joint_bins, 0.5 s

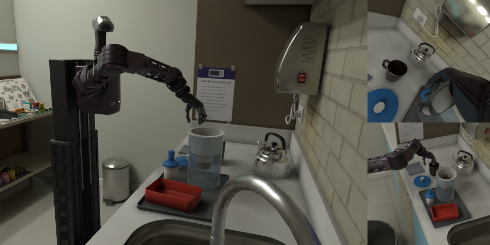R joints 120 39 -121 109 -108 59 -104, 544 -118 1093, 0 0 -100, 100 0 0, 37, tips 13 15 105, 18 64 106, 3 64 105, -10 64 102, -23 66 92. Torso joints 708. Camera 773 -1251 1360, -23 94 -23, 97 25 4

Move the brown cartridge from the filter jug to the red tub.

125 153 133 64 169 117 28 117 128 128 128 128 128 128 128 128 128 128 128 128 128 128 128 128
